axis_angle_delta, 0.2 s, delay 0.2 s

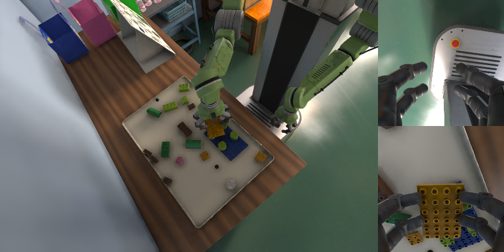R 436 45 815, -1 0 -100, -89 45 1, 48, tips 18 -32 133, 18 32 133, -18 32 133, -18 -32 133. L 124 192 559, 0 0 -100, 11 -99 0, 40, tips 18 28 146, 18 -28 146, -18 -28 146, -18 28 146. Base. Camera 640 332 1516, -15 -43 -89, -77 62 -17

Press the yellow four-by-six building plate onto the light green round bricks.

right position: 0.3 4.2 -0.5; rotation: 0.02 -0.02 1.00 26.3; gripper: 3.3; thumb: 0.0 0.7 -0.2; index: 0.0 -1.1 -0.3; middle: 0.0 -1.1 -0.3; ring: 0.0 1.1 -0.3
left position: 0.0 0.0 0.0; gripper: 4.0; thumb: 0.0 0.0 0.0; index: 0.0 -0.1 0.0; middle: 0.0 -0.1 0.0; ring: 0.0 0.1 0.0
base: 0.0 0.0 0.0
